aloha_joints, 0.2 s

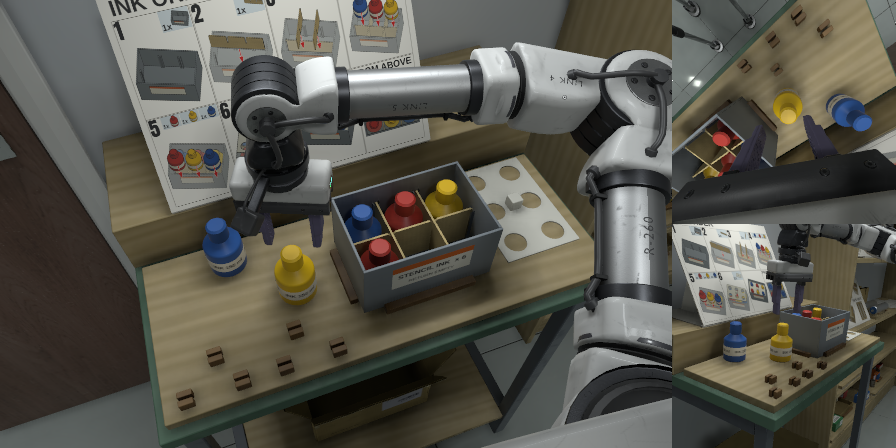R joints 31 104 -79 114 -73 94 -78, 620 203 156, 0 -1 -100, 30 96 -1, 53. Torso joints 591. Camera 199 205 716, 60 -9 -79, -20 -98 -5
[0.543, 1.816, -1.382, 1.993, -1.270, 1.644, -1.358, 0.48, 0.591]

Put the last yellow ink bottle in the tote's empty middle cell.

[0.530, 1.803, -1.405, 1.994, -1.294, 1.625, -1.350, 0.48, 0.591]
